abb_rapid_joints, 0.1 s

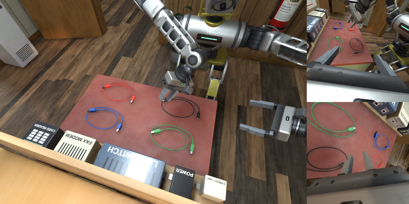R joints 138 9 -129 96 -69 81 34, 469 -117 145, 30 -42 -86, 47 -72 51, 30. L joints 110 49 -118 68 -3 89 -96, 478 197 181, -25 -91 -34, -96 27 0, 110. Torso joints 223. Base. Camera 867 -15 702, -53 -21 -82, -32 95 -4
T_ROB_R: MoveAbsJ [137.8,9.1,-128.6,96.4,-69.3,80.9,34.0], vmax, fine, tool0;
T_ROB_R: g_MoveTo 30.0;
T_ROB_L: MoveAbsJ [110.1,49.4,-118.0,67.8,-3.3,89.0,-96.3], vmax, fine, tool0;
T_ROB_L: g_MoveTo 110.0;
Set_torso [222.8];
Set_base [0.0,0.0,0.0];

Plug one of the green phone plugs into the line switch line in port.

T_ROB_R: MoveAbsJ [134.2,7.3,-128.4,94.4,-74.9,82.2,53.9], vmax, fine, tool0;
T_ROB_L: MoveAbsJ [110.0,49.4,-118.0,67.8,-3.4,88.9,-96.4], vmax, fine, tool0;
Set_torso [223.7];
Set_base [-0.2,0.0,0.0];
